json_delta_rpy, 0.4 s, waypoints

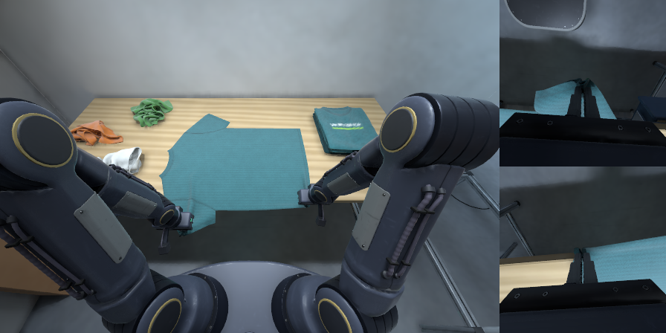R 401 -226 830, 29 0 -96, 0 100 0, 3. L 295 239 835, 14 0 -99, 0 100 0, 4. Base. Head 0 52. Camera 48 0 1506, 62 0 -79, 0 -100 0

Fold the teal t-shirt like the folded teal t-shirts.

{"right": {"position": {"x": -20.3, "y": 0.1, "z": -0.3}, "rotation": {"roll": 0.0, "pitch": 2.1, "yaw": 0.0}, "grip": 0.00}, "left": {"position": {"x": -19.5, "y": 0.6, "z": 0.3}, "rotation": {"roll": 0.0, "pitch": 3.4, "yaw": 0.1}, "grip": 0.05}, "head": {"pan": -0.1, "tilt": 0.0}}
